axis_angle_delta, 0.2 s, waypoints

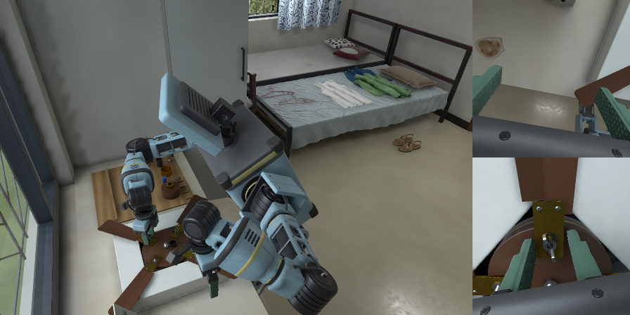R 442 10 98, 0 -2 -100, -54 -84 2, 38. L 333 400 306, 0 0 -100, 0 -100 0, 110. Base. Camera 479 947 1089, -32 -75 -58, -92 39 0

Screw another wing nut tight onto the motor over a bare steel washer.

right position: 0.1 -0.2 0.3
left position: 0.0 0.0 0.0
base: 0.0 0.0 0.0
